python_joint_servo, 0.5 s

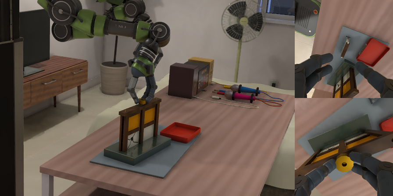R joints -22 45 42 -29 -112 -52, 640 -40 207, 0 4 -100, 36 93 3, 22, tips 0 -20 145, 12 17 146, -12 19 146. L joints 6 -3 121 -2 -76 -159, 502 243 263, 8 -19 -98, 92 39 0, 39, tips 0 29 146, 12 -27 147, -12 -27 147. Torso joints 843. Base. Camera 1440 -1504 700, -45 85 -28, 87 48 6
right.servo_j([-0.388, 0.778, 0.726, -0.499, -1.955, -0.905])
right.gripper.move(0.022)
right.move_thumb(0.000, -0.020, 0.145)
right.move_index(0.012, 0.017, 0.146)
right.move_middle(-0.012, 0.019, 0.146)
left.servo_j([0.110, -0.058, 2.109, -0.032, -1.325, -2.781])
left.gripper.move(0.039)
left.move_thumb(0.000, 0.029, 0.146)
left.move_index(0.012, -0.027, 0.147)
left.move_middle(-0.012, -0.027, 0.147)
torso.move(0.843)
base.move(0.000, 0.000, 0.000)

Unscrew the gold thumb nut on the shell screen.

right.servo_j([-0.415, 0.498, 1.215, -0.612, -1.428, -1.991])
right.gripper.move(0.007)
right.move_thumb(0.000, -0.005, 0.139)
right.move_index(0.012, 0.007, 0.143)
right.move_middle(-0.012, 0.009, 0.143)
left.servo_j([0.111, -0.060, 2.111, -0.031, -1.325, -2.782])
left.gripper.move(0.040)
left.move_thumb(0.000, 0.030, 0.146)
left.move_index(0.012, -0.028, 0.147)
left.move_middle(-0.012, -0.028, 0.147)
